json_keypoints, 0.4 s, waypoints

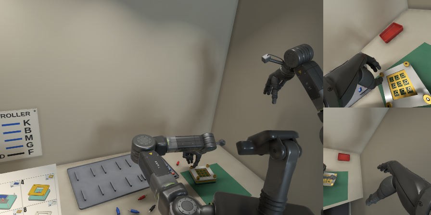R 545 -85 1294, 0 0 -100, 100 -1 0, 96, tips 15 -12 123, 21 106 124, 4 106 125, -13 107 122, -28 104 102. L 575 184 865, 0 0 -100, -86 -51 0, 22, tips 15 -28 124, 24 -66 125, 6 -66 125, -10 -40 66, -21 -39 60. Base. Camera -459 280 1599, 92 8 -39, 14 -99 10
{"right": {"points": [544.6, -85.5, 1413.5, 487.0, -85.1, 1293.4, 603.0, -85.9, 1293.7], "thumb": [14.9, -12.0, 123.1], "index": [21.1, 105.6, 124.2], "middle": [3.9, 106.3, 125.3], "ring": [-12.5, 106.7, 121.6], "little": [-28.1, 104.4, 102.2]}, "left": {"points": [575.2, 183.7, 985.0, 557.1, 172.9, 865.0, 593.4, 194.7, 865.0], "thumb": [15.0, -28.4, 124.1], "index": [23.9, -65.7, 125.5], "middle": [6.3, -65.9, 125.2], "ring": [-9.8, -40.0, 66.0], "little": [-20.9, -38.7, 59.7]}, "base": [0.0, 0.0, 0.000]}

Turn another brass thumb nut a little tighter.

{"right": {"points": [544.9, -85.4, 1413.4, 487.1, -85.1, 1293.3, 603.1, -85.8, 1293.5]}, "left": {"points": [571.6, 181.3, 968.3, 555.0, 171.5, 847.9, 591.6, 193.1, 848.6], "thumb": [14.2, -28.8, 124.4], "index": [23.7, -65.7, 126.1], "middle": [6.8, -66.2, 125.2], "ring": [-9.9, -40.2, 65.5], "little": [-20.6, -38.6, 59.7]}, "base": [0.1, 0.0, 0.000]}
